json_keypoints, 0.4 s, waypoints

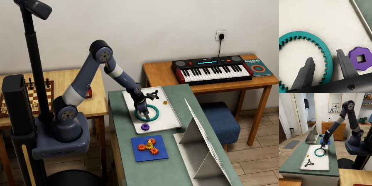R 537 91 50, 39 -5 -92, -15 -99 0, 44. Base. Camera 140 -1382 1378, 18 77 -61, 98 -21 3
{"arm": {"points": [490.9, 97.4, 160.9, 542.2, 122.8, 50.6, 532.6, 59.0, 50.3]}, "base": [0.0, 0.0, 0.000]}

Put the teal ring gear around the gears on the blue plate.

{"arm": {"points": [491.0, 96.9, 153.5, 541.2, 114.8, 43.1, 533.8, 65.9, 42.9]}, "base": [0.0, 0.2, 0.000]}
